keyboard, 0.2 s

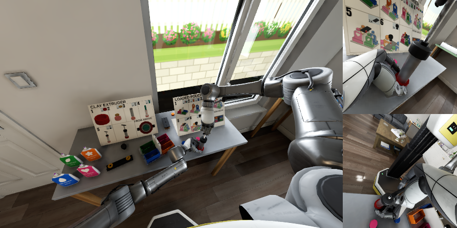R 205 537 416, 1 100 0, -15 0 -99, 9, tips 16 32 134, 17 69 135, 7 47 75, -11 44 66. L 202 726 419, 82 57 -3, -3 0 -100, 26, tips 13 -19 134, 16 -75 135, 7 -48 68, -11 -47 60. Camera 742, 0 69 72, 100 0 0

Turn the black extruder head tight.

R> r2 e11 x1 thumb 0 -2 0 index 0 1 1 middle 0 1 1 ring 0 0 1 L> x15
